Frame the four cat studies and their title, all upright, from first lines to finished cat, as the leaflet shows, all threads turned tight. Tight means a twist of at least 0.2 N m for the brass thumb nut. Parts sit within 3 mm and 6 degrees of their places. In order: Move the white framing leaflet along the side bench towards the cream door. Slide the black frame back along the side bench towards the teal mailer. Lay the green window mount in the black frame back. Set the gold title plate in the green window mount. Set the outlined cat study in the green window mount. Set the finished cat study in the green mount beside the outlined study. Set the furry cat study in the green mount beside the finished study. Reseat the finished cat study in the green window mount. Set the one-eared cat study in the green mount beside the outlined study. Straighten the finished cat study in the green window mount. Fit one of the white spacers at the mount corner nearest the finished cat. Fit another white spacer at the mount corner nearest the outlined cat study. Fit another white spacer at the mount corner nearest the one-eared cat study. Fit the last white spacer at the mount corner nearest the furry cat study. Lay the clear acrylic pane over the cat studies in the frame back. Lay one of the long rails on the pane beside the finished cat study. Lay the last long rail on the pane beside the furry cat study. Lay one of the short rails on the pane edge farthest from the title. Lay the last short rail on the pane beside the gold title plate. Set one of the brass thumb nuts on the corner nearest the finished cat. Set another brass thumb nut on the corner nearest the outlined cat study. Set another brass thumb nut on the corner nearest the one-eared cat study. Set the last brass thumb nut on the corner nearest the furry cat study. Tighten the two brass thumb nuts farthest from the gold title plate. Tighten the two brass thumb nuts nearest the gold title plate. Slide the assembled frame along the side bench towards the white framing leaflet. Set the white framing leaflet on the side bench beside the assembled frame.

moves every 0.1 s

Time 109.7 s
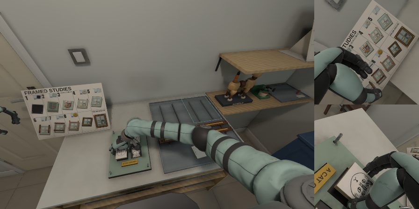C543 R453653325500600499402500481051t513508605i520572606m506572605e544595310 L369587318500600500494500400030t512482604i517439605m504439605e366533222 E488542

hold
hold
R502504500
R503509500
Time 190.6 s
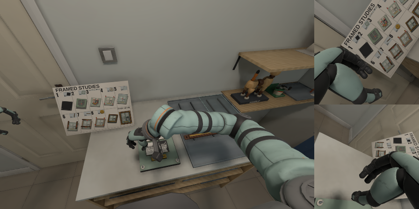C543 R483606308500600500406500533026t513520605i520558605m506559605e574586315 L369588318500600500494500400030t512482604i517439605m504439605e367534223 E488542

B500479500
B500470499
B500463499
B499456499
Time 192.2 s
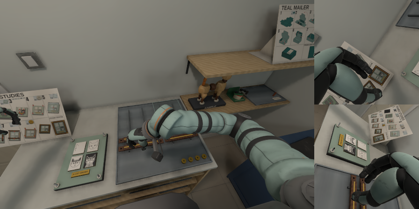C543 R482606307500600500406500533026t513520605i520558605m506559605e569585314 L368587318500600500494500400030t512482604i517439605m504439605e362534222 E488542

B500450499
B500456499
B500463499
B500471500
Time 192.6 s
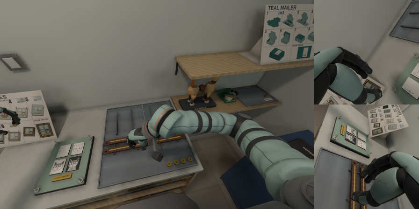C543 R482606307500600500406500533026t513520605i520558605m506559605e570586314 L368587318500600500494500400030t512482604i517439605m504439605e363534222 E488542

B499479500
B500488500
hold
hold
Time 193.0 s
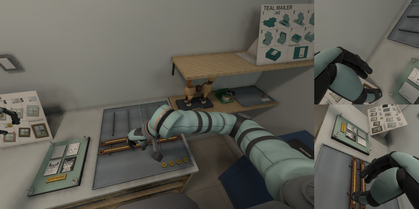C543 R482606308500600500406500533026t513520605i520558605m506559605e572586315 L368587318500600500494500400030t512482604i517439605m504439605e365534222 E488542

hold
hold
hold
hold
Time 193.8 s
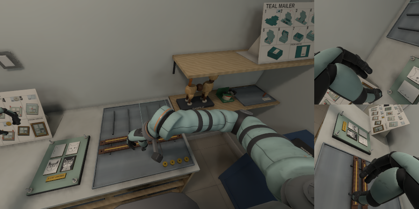C544 R482607307500600500406500533026t513520605i520558605m506559605e574582316 L368589317500600500494500400030t512482604i517439605m504439605e366533222 E488542

R501521500e502507509 L500522500e500520502
R502524500e502511508 L502524500e500521502
R502521500e501512508 L502520499500500500500e500519502
R502518499e499513508 L502518499e501516502
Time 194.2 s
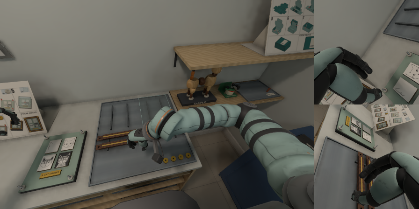C545 R483607304500600500406500533026t513520605i520558605m506559605e576576317 L369589315500600499494499400030t512482604i517439605m504439605e366532220 E488542

R501520498499500500500e499514508 L501519499e501516502
R501520499e498515508 L501519499500500500500e501516502
R501520499e498516508 L501520499e501515503
R501519499e498515508 L501518499e502513503
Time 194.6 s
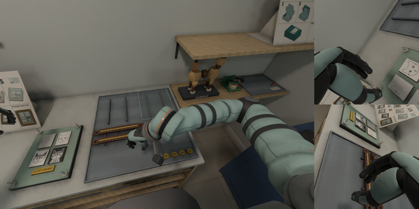C546 R484607301500600499406501533026t513520605i520558605m506559605e576572316 L370589311500600499494499400030t512482604i517439605m504439605e368528217 E488542

R501518499e498514508 L502517499e502511503
R501517499e498514508 L502517499e503510503
R501516499e497514509 L501516498e504509504
R501516499e497512510 L501515498e505507504
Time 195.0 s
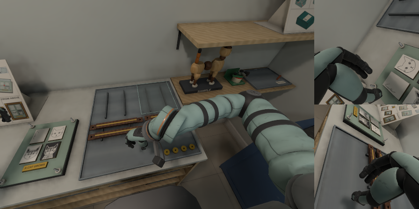C548 R484605296500600499406500533026t513520605i520558605m506559605e576569316 L371587307500600499494499400030t512482604i517439605m504439605e370521214 E488542

R502513499501500500500e496508511 L501511499e506505503
R502506499e497502509 L501505498e505503502
Re498497504
L501497498
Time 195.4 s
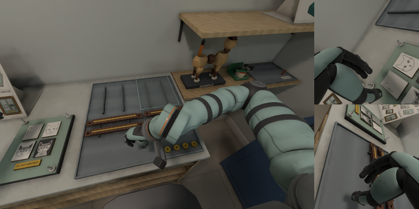C550 R485602293500600500406500534026t513520605i520558605m506559605e575564316 L371584304500600499494499400030t512482604i517439605m504439605e373516212 E488543

R501499498
hold
hold
Rt500499499i500501500
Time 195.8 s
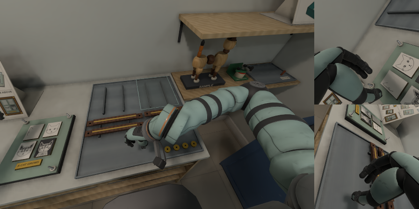C549 R485602294500600500406500534026t513520605i520558605m506559605e575564317 L371584305500600499494499400030t512482604i517439605m504439605e373517212 E488542

Rt500493501i499508502m499494497
Rt500483501i497519502m499484483
Rt500475500i494526499m499478468
Rt500476497i494522496m500484466
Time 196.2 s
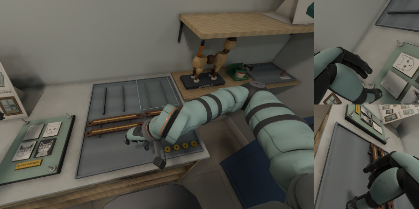C549 R485602294500600500406500534046t513501606i516581607m504539582e575564317 L371584305500600499494499400030t512482604i517439605m504439605e373517212 E488542

Rm500494474
Rt500492498m501499490
Rt500496499m501500495
Rm501500497
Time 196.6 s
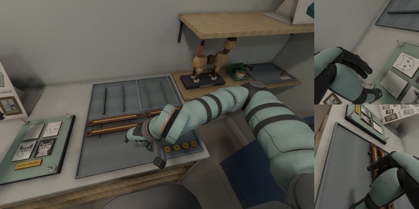C549 R485602294500600500406500534059t513490603i513585605m505536564e575564317 L371584305500600499494499400030t512482604i517439605m504439605e373517212 E488542

hold
R501497499
R501491499
R501484499
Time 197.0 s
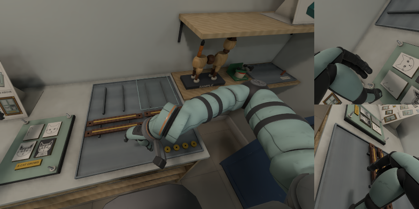C549 R485600294500600500406500534059t513489603i513585605m506536562e575563317 L371584305500600499494499400030t512482604i517439605m504439605e373517212 E488542

R501478499
R501476499
R501479499
R501484499
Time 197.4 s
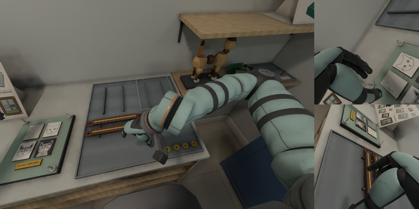C549 R485591294500600500406500534059t513489603i513586605m506536562e574555319 L371584305500600499494499400030t512482604i517439605m504439605e373517212 E488542

R501491499
hold
hold
hold
R501499501
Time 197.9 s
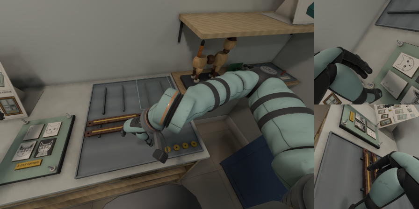C549 R485590294500600500406500534059t513489603i513586605m506536562e574553319 L371584305500600499494499400030t512482604i517439605m504439605e373517212 E488542

R499496511501503500500
R496492531503508500500e502499500
R495486554505514500500e504498500
R498479574505519500500e504494499
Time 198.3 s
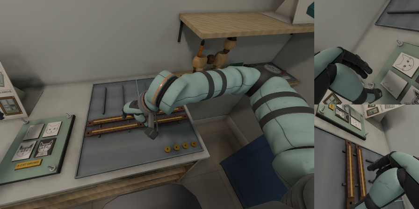C549 R483586312501600504412499548059t513489603i513586605m506536562e575552319 L371584305500600499494499400030t512482604i517439605m504439605e373517212 E488542

R506472590505524500500e505491499
R519466600505528500500e506491499
R534462604504530501500e506490499
R548460599502530501500e507489498
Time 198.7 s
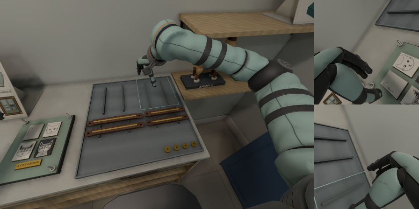C549 R491573350503600507434496575059t513489603i513586605m506536562e577547318 L371584304500600499494499400030t512482604i517439605m504439605e373517212 E488542

R559462587501528501500e506490498
R564467572499526502500e506491498
R563474556498523503500e506493498
R555480540497518503500e503494499
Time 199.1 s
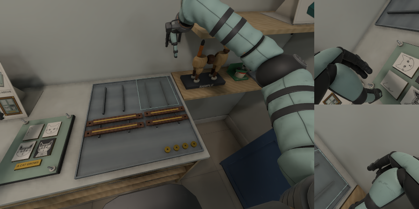C550 R520558384501600502471498596059t513489603i513586605m506536562e580543317 L371584304500600499494499400030t512482604i517439605m504439605e373517212 E488542

R542487526497513502500
R526493514499508501500
R512496504
hold
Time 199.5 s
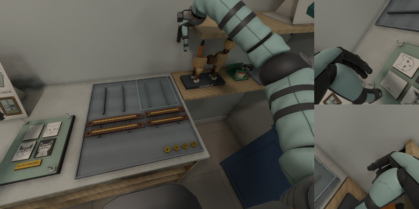C549 R529556389500600500480500598059t513489603i513587605m506536562e581541317 L371584304500600499494499400030t512482604i517439605m504439605e373517212 E488542

R501499499
hold
hold
hold
hold
R501498498
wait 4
Lt500503501i500496501m500504498
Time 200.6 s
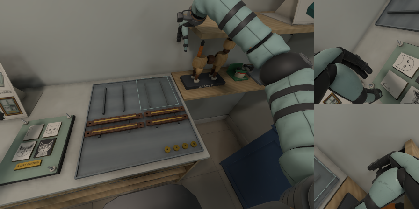C549 R529556389500600500480500598060t513489603i513587604m506536562e581541316 L371584304500600499494499400030t512482604i517439605m504439605e373517212 E488542

Lt500511502i499486502m500514489
Lt500521501i497477500m501521476
Lt501524498i496478498m501520463
Lt501518497i497485497m502511472
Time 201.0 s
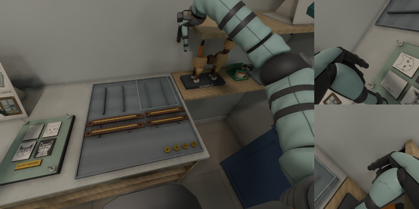C549 R529556389500600500480500598060t513489603i513587604m506536562e581541316 L371584304500600499494499400049t512501606i515418606m505461581e373517212 E488542

Li498493498
Lt500504499i499497499m500501495
Lm500500496
hold
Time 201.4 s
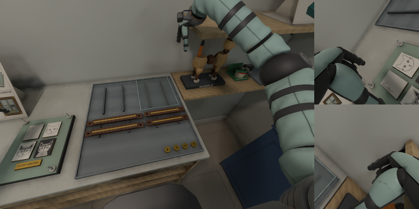C549 R529556389500600500480500598060t513489603i513588604m506536562e581541316 L371584304500600499494499400060t513510603i513411604m505464566e373517212 E488542

R501501499t500509501i499496501 L505499501t500492501i500504501
R501508499t500515501i499490501 L514501507501499500500t500489501i500510501
R501514499t500516501i500488501 L523503515t500488501i500511501
R502516499499501500500t500513500i500492499 L533505522500498500500t500488500i500513500
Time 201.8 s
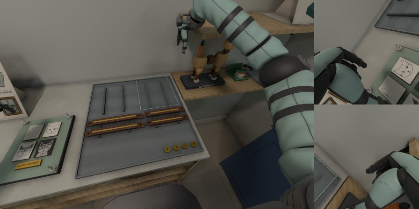C549 R529559389500600500480500598045t513500604i512579607m506536562e582543317 L375585307500600500495500400048t513502605i513419605m505464563e370522214 E488542

R501517499t500513500 L538506527500497500500t500488500i500512500
R500519499500500500500t500513500i500495499 L540506529501496500500t500488500i500513500
R501520499t500512500i500490500 L542506530501496500500t500488500i500512500
R502520499t500509500i500488500 L544505529500497500500t500490500i500512500
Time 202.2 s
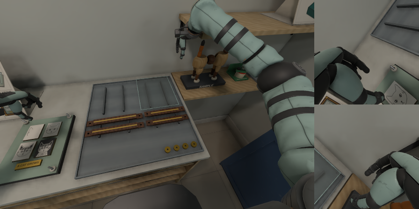C549 R529568389500600500481500598024t513517604i513570605m506536562e584548316 L394589321500600500500500400024t513487605i513435605m505464563e365546229 E488542

R502520498t500504500i500488500 L544505529500497500500t500492500i500505500
R502520498t500502500i500495500 L543506529501497501500t500498500i500505500
R502520499t500502500i500495500 L542507528501497500500t500497500i500503500
R502521499i500497499 L542506528501497500500t500499500i500502500m500500499
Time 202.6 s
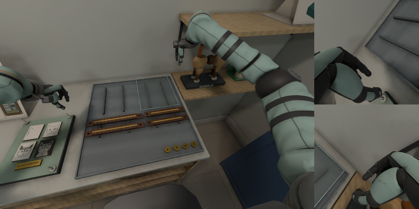C549 R529576389500600501481499598014t513521604i513559606m506536562e585552315 L412592334500600500505500400014t513480605i513443605m505464563e371558250 E488542

R502529498t499500500i500498500 L544507530500497500500t500492498i500508498m500500498
R503499500500500500500t500501500i500498500 L489495489500501500500t501485496i502515496m500500497
Rt500505499i500494499m500500499 Lt501482494i502517494m500500497
Rt501507498i501493498m500500497 Lt501486496i502513496m500500497
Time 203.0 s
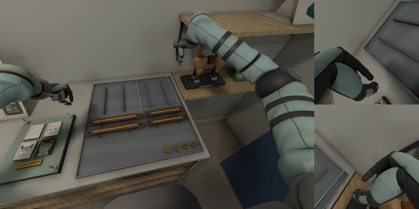C549 R529576390500600501481499598011t513523604i513556605m506536562e585552316 L414593335500600500505500400000t514468602i514456602m505464560e372559252 E488542

Ri501494499 Lt501491497i501506498m500500497
Rt500504499m500500497 Li501504498m500500497
R501500497t499496501i499505501m500500502 L505499502t499511503i498487503m500500504
R496499490i499505501m500500502 L513500508t499512503
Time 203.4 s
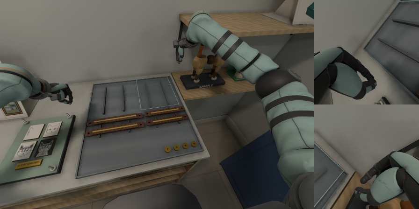C549 R529576389500600501481499598002t513528603i514550604m506536559e585552316 L414592335500600500505500400000t514465601i515456602m506464557e372559252 E488542

R490498483 L522502515500499500500
R486498478499499501500m499500502 L530504520500497500500
R485503478 L536505524500497500500
R488513482 L538506526500497500500
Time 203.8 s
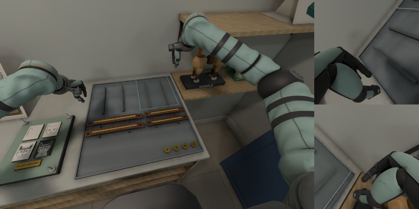C549 R523577381500600500480499598009t512524604i513555605m505536562e586552315 L426595344500600499508499400010t513477604i513445605m506464562e379563265 E488542

R492522487 L539507527501497500500
R495529492 L540506528501498500500
R498533496 L540506528501498500500
R501535498 L539506527501497500500
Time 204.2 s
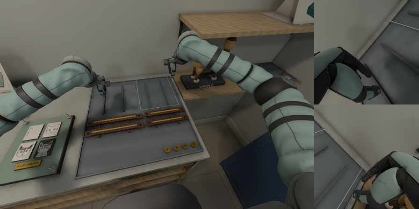C550 R520589377499600500480500598009t512524604i513555605m505536563e586559313 L443598356500600499512499401010t513477604i513444605m506464562e394566280 E488542

R503534501 L539506527501497500500
R504531504 L539506527501497500500
R506528508 L539507527501497500500
R509523512 L538507527501497500500
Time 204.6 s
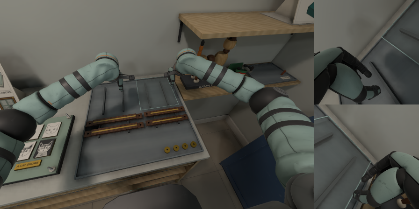C550 R522604379499600500480500598009t512524604i513555605m505536563e586566312 L460602368500600499517499401010t513477604i513444605m506464562e413566291 E488542

R512518514 L535509525501498500500
R512515514 L528516520501498500500
R511513514 L518521512
R510511513 L507522505
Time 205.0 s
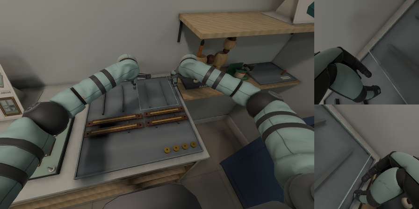C550 R526611385499600500480500598009t512524604i513555605m505536563e585569311 L472607377499600499519499402010t513477604i513444605m506464562e431566295 E488542

R507507510 L500517500
L498508498
hold
R500498498
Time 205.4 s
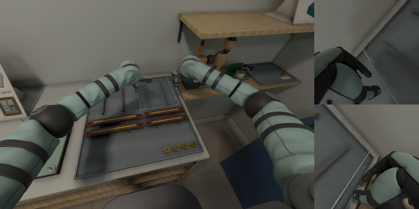C550 R529614389499600500480500598009t512524604i513555605m505536563e585570311 L473614378499600500519500402010t513477604i513444605m506464562e432569295 E488542

hold
hold
hold
R497498499 L497498498
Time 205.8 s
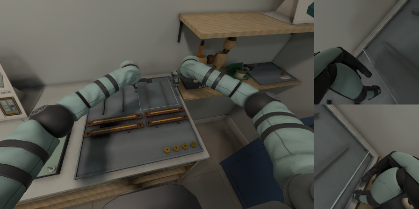C550 R529614389499600500480500598009t512524604i513555605m505536563e585570311 L473614378500600500520500402010t513477604i513444605m506464562e432569295 E488542

R497497499 L497498498
hold
hold
R499503496 L499504497
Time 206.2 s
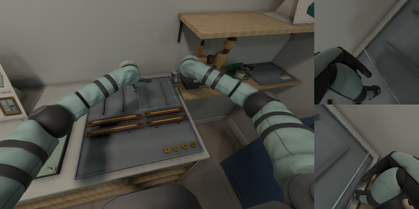C550 R529614389499600500480500598009t512524604i513555605m505536563e584570311 L473614378500600500520500402010t513477604i513444605m506464562e431569295 E488542

R499508495500500499500 L499509496
R499511496 L499511497
R499511497 L499511498
R500509498 L499510498
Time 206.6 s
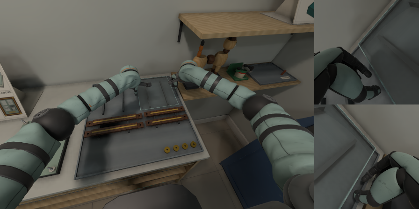C550 R528620388500600500480500598009t512524604i513555605m505536563e584573310 L472619377499600500520500402010t513477604i513444605m506464562e432571294 E488542

R500506499 L500507498
L500503498
R499499498
hold
hold
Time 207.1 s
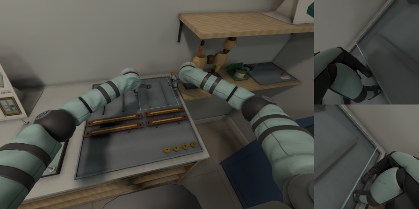C550 R528621388500600500480500598009t512524604i513555605m505536563e584574310 L473621377500600500520500402010t513477604i513444605m506464562e432572294 E488542

R497498498 L502498499
R494498498 L505498499
R494498498 L504498499
R495498498 L503498499
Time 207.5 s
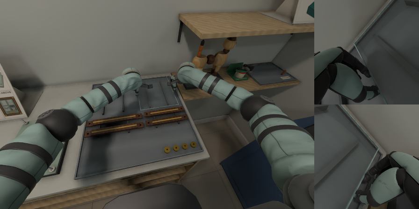C550 R527621388500600500480500598010t512524604i513555605m505536563e583574310 L474621377499600500520500402010t512477604i513444605m506464562e434572294 E488542

R496498498 L503498499
R496498497t502499501 L503498499
L503498499500500499500
R496497498 L503497498t503500501
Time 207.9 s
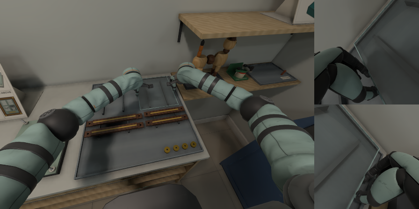C550 R527621388501600500480500598010t511523604i512556605m505536563e583574311 L474621378499600500520500402011t511477604i512444605m506464562e435572294 E488542

R496493498t503499500 L503493498
R496487498 L502487498i501501501
R496479498t504499500 L502480498t504500500
R496473497 L502474497
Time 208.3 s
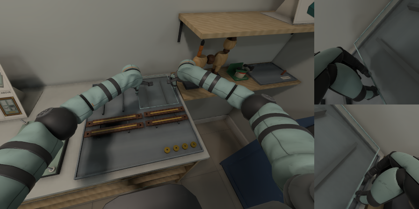C550 R527617388501600500481500598011t511523604i512556605m505536563e583572311 L474617377500600500520500402011t511477605i512443606m506464562e434570294 E488542

R494469494500501500500 L500469498500502500500t505500500i501502500e496484504
R492468491500504500500 L497468499500505500500e493483503
R487475483500509501500t505500500 L492476499500510499500t505499500i501502499
R483484476500513501500 L487484500500514499500t505499500i501502499
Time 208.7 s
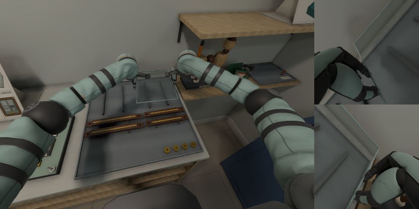C550 R525607386501600500485500599011t511523604i512556605m505536563e584567312 L472607378499600500515500401011t511477605i512444606m506464562e428565295 E488542

R480491474500515500500 L485491501500515499500i501502499
R478495473500515500500t505500501 L485495501500516499500
R478497473499515501500i501499501 L486497501500516499500t506499500
R478497473500516501500t506500501 L487498501500516499500
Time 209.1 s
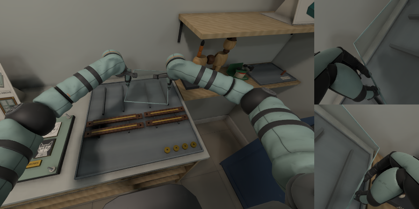C550 R518604375501600500508500600011t511523605i512556605m505536563e580568313 L465604379499600500493500400010t512477605i512445605m506464562e421565294 E488542

R477497473500516500500t506500500 L489498500500516499500t506499499
R476497473500515500500e474497508 L489497500500517500500
R476497474500515500500i501499499 L491497500501516500500
R478497477500514500500 L493497500501514499500
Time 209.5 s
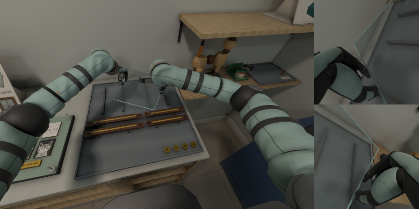C550 R509604363501600500534500594011t512523605i513556606m505536563e572567316 L458604381499600500467499406010t512477604i512445605m506464562e418565293 E488542

R485497486t507500500i501499499 L497498499500509499500t506498500i501501500
hold
R498498498499501501500
Rt507501500 Lt507498500
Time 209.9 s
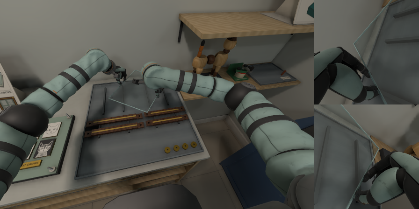C550 R506604360500600500540500592011t512522605i513555605m505536563e568566317 L456604381499600500460500408010t512477604i513445605m506464562e418565293 E488542

hold
R497497499
Rt507501499 B499502506
Lt507499500 B497505517
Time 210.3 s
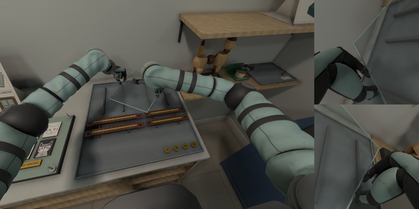C550 R505604360500600499540501591010t512523605i513555605m505536563e567566317 L456604381499600500460499408010t512477604i513444605m506464562e417565292 E488542

L503497496 B494510530
B491514542
Li502501500 B488517553
Lt508499500 B485520562
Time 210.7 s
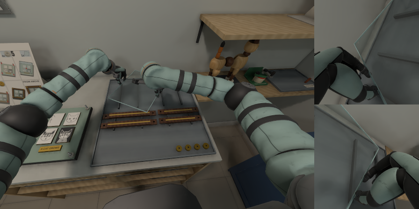C550 R505604359500600499540501591010t512523604i513555605m505536563e567566316 L456604381499600500460499408010t512477604i513444605m506464562e417565292 E488542

Rt508501500 B484523568
Ri501500500 B484524572
Rt508501501 B483524574
B483523573
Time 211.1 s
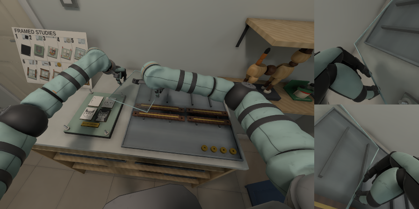C550 R506604359500600499540501591010t512523604i513556605m505536563e568566317 L456604381499600500460499408010t513477604i513444605m506464562e418565292 E488542

Li500501500 B484522569
B486520562
B488517553
B491514542
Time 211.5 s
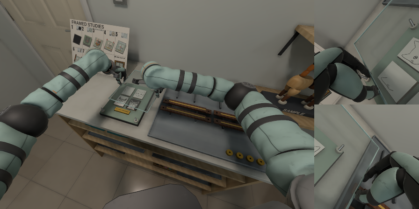C549 R506604360501600499540500591010t512523605i513556605m505536563e566566318 L457604381499600500460500408010t513477604i513444606m506464562e416565291 E488542

B493510530
Ri500499500 Li501502499 B496505517
Rt508500499
hold
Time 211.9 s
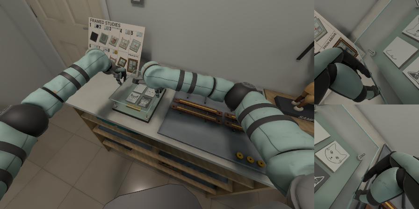C549 R506604360501600499540500592010t512523605i513556605m505536563e569566318 L457604381499600500460500408010t513477604i513445605m506464562e419565293 E488542

Rt509501499 Li501501500
hold
R496496498501500500500t509501500
hold
